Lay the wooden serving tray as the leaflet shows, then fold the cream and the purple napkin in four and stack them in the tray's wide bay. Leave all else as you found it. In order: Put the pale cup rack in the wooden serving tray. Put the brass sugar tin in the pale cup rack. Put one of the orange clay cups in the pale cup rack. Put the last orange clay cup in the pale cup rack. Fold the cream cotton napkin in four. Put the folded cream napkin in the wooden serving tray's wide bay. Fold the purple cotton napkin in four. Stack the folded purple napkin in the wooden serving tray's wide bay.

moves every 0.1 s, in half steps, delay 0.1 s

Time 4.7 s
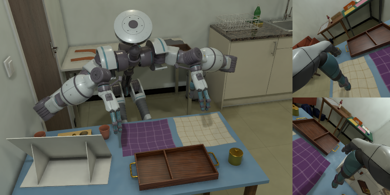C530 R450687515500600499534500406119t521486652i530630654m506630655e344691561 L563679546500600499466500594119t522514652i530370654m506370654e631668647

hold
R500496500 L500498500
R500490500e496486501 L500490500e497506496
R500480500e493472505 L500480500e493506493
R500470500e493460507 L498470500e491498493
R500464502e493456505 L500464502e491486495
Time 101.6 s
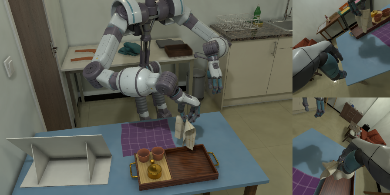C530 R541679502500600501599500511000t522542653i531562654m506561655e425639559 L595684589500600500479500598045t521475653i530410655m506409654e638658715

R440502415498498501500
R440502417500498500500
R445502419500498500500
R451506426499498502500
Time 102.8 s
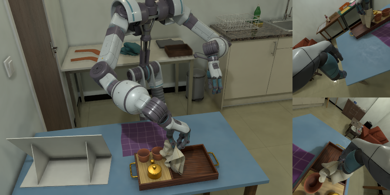C530 R529698477495600500599505514000t522542653i531562654m506561655e438640557 L595684589500600500479500598045t521475653i530410655m506409654e638658715

R548548508497500513500
R547546506497500513500
R549544505497500513500
R550544509497500513500
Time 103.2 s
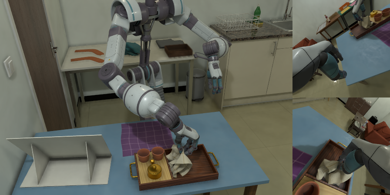C530 R539708478486599498598514514000t522542653i531562654m506561655e450642556 L595684589500600500479500598045t521475653i530410655m506409654e638658715

R552544509497500511500
R552542509497500511500
R552542509497500511500
R548538508497498511500
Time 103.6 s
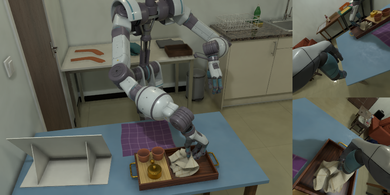C530 R549717480477597497596523513000t522542653i531562654m506561655e464643557 L595684589500600500479500598045t521475653i530410655m506409654e638658715

R532522504
R511510501499500502500
hold
hold
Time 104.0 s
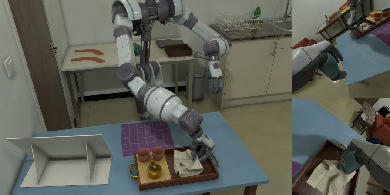C530 R553720480474597496596526514000t522542653i531562654m506561655e470643557 L595684589500600500479500598045t521475653i530410655m506409654e638658715

R500498500500500500500
hold
hold
hold
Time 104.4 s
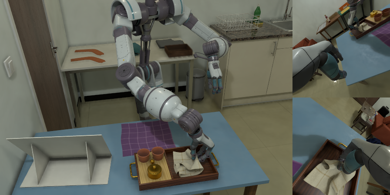C530 R553720480474597496596526514000t522542653i531562654m506561655e470643557 L595684589500600500479500598045t521475653i530410655m506409654e638658715

R498500501
Rt501517495i498491497m500496498
R500500500t501507497i499502499m499505499
R504500501t500497499i499514500m499515500
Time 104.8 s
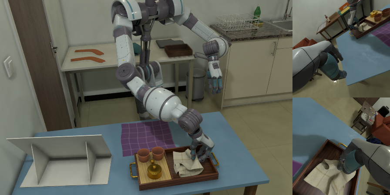C530 R553720481474597496596526514000t521542653i530562655m506562654e469643557 L594684589500600500479500598045t521475653i530410655m506409654e638658715

R506500500t500493500i500518500m500519501
R509500502t500490501i500518500m500515500
R513500501t500494501i500508500m500507500
R515498502t500498500
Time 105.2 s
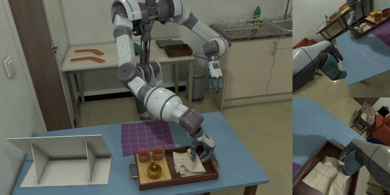C530 R554720481474597496596526514024t521536653i530581654m506580654e470643557 L595684589500600500479500598045t521475653i530410655m506409654e638658715

R517496502
R519492503
R522488504
R521482503499500498500
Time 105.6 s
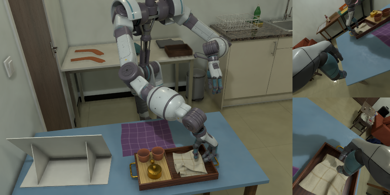C530 R559718481474597496596526514025t522535653i530581654m506581654e474642557 L595684589500600500479500598045t521475653i530410655m506409654e638658715

R519476503501500496500
R513462501503500489500e479492491
R502446499503500481500e456496491
R495450497503500481500e455500493
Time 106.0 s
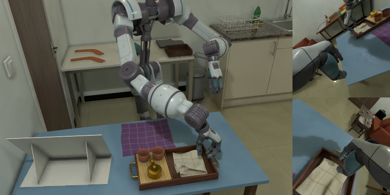C530 R562711482481598497597519514025t522535653i530581654m506581654e471641556 L595684589500600500479500598045t521475653i530410655m506409654e638659715

R496470499e477500498
hold
R502504501
hold
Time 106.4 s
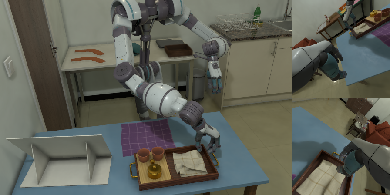C530 R561708482486599498598514514025t522535653i530581654m506581654e468641556 L595684589500600500479500598045t521475653i530410655m506409654e638659715

hold
hold
R498502501
R498502501
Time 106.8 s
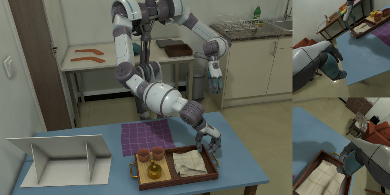C530 R561707482486599498598514514025t522535653i530581654m506581654e468641556 L594684589500600500479500598045t521475653i530410655m506409654e638658715

hold
hold
hold
R500484500t500496500i500504500m500504500
R496470501500502500500t500493500i500507500m500507500 Lt500492499i500505499m500502500
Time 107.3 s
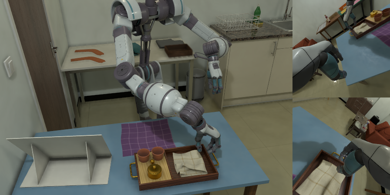C530 R561708482486599498598514514025t522535653i530581654m506581654e468641556 L595684589500600500479500598045t521475653i530410655m506409654e638658715

R478456510499512498500 Lt500499500i500502500m500501500
R453460525499522498500t500496500m500504500 Lt500495500i500503500m500502500
R429474538501530498500 Lt501486497i500509498m500505499
R418490543501534496500 Lt500499500i500501500m500501500
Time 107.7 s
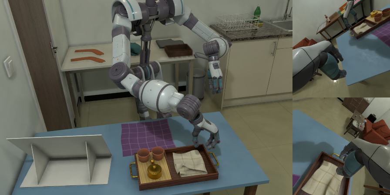C530 R557701484486599499599514506039t521529653i530588654m506588655e457641555 L595684589500600500479500598040t521471653i530412654m506410654e638658715

R414504544501536496500 Lt500505501i500497501
R417510545501538496500e370504531 L499500498
R417510545501538496500 L490504492
R417512545501536498500 L476508486
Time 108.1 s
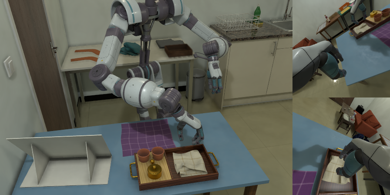C530 R538700495490599502597511478039t521528653i530588654m506588655e423643562 L594684589500600500479500598039t522471653i530412655m506412654e638659715

R415514546499536498500 L450518474500502500500
R415512546499538496500 L429522461500504500500e470524442
R415512546499538496500 L417526452
R417512545499536496500 L414526449499504498500
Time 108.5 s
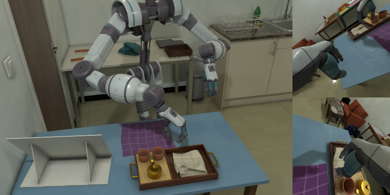C530 R523702503492600503589509456039t521528653i530588654m506588655e406641569 L585687584500600500480500598040t522472654i530412655m506412654e634662708

R417512545499536498500 L412530449500504500500
R417510547499538498500 L414530451500504500500
R417508547499538498500 L412530451e447524433
R417508547499538498500 L412528451498504501500
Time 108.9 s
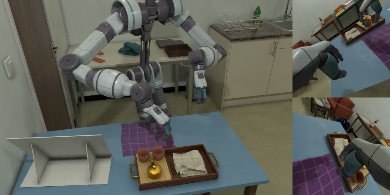C530 R506705513495600504575506434039t521528653i530588654m506588655e387632577 L568693573500600501483499599040t522472654i530412655m506412654e623669693

R415508546498536499500 L412526451
R417508545498536499500 L412530451500504500500
R417508547498538499500 L412528451499504498500e440516437
R417506547498538499500 L412528451498504499500e441510441
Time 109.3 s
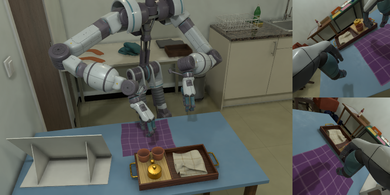C530 R489706522498600503555504416039t521528653i530588654m506588655e373618584 L549699563500600501485499599040t522472654i530412655m506412654e611673680

R417506547498538499500 L414528451e437510444
R417504545498538499500 L414528451498504501500e434510447
R419506545500536500500 L417528452e435508449
R425504543500534500500 L424524456e440504454
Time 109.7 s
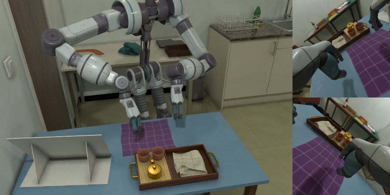C530 R472708532500600501530501405039t521528653i530588654m506588655e366597586 L532704553500600500488500599040t522472654i530412655m506412654e598675668

R442504532498526501500 L444516467498502501500
R463502522498518501500 L466512480
R482502511 L485506492
hold
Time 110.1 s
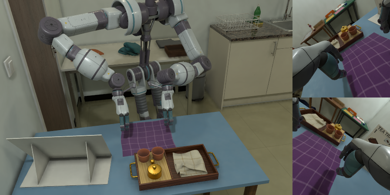C530 R459708539501600499511499401040t521528653i530588654m506588655e367582584 L519709545500600500489500599040t522472654i530412655m506412654e588676660

hold
hold
hold
hold
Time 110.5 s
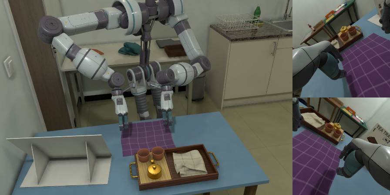C530 R459708539500600500511500401040t521528653i530588654m506588655e367583584 L519709545500600500489500599040t522472654i530412655m506412654e588676660

hold
L501500502
hold
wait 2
R502518499 L500518500
